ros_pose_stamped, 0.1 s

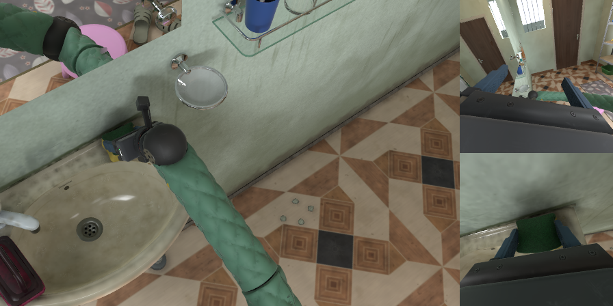R 860 -2 929, 42 56 -72, 70 -70 -13, 72. L 468 75 1486, 64 -77 -7, -72 -56 -42, 110. Camera 198 -238 2083, 50 -1 -87, 14 -99 9
right_pose: {position: {x: 0.8599, y: -0.0017, z: 0.9289}, orientation: {x: -0.865, y: -0.332, z: -0.318, w: 0.199}}
right_gripper: {position: 0.0717}
left_pose: {position: {x: 0.4675, y: 0.0749, z: 1.4857}, orientation: {x: 0.579, y: -0.447, z: 0.665, w: 0.148}}
left_gripper: {position: 0.1100}

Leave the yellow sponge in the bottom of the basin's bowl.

right_pose: {position: {x: 0.8507, y: 0.0104, z: 0.9261}, orientation: {x: -0.862, y: -0.333, z: -0.326, w: 0.198}}
right_gripper: {position: 0.0700}
left_pose: {position: {x: 0.4677, y: 0.0757, z: 1.4855}, orientation: {x: 0.579, y: -0.448, z: 0.665, w: 0.148}}
